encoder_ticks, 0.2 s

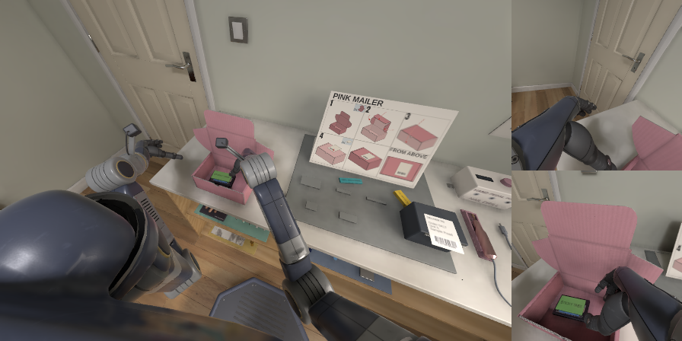R joints -54 40 2 84 -12 -77 60, 445 248 129, -2 56 -83, 100 1 -1, 26, tips 15 18 124, 15 75 126, 7 43 74, -10 40 66, -22 39 59. L joints 61 13 -1 124 27 -81 44, 397 483 172, 76 -20 -62, -26 -97 0, 96, tips 15 12 123, 21 -106 124, 4 -106 125, -13 -107 122, -28 -104 102. Torso joints 511. Base. Head 22 50. Camera 104 31 588, 59 24 -77, 38 -93 0
1434,2502,2075,3008,1909,1169,2735,26,15,18,124,15,75,126,7,43,74,-10,40,66,-22,39,59,2738,2199,2037,3459,2355,1122,2551,96,15,12,123,21,-106,124,4,-106,125,-13,-107,122,-28,-104,102,511,0,0,2048,2301,2617

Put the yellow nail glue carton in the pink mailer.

1455,2441,2092,3112,1898,1113,2741,29,15,16,124,15,77,126,7,43,74,-10,40,66,-21,39,59,2739,2199,2037,3458,2355,1123,2551,96,15,12,123,21,-106,124,4,-106,125,-13,-107,122,-28,-104,102,511,0,0,2048,2301,2617
